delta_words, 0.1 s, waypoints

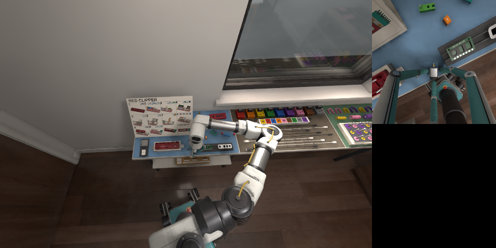R 55 991 345, 0 100 0, 56 0 -83, 35, tips 0 -24 199, 20 12 200, -21 12 200. Base. Head -22 60. Camera 1009, 0 87 49, 100 0 0

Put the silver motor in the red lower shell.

R up 1 tipaway 0 close 6t500505500i495497500m505497500 B500500500 E502500
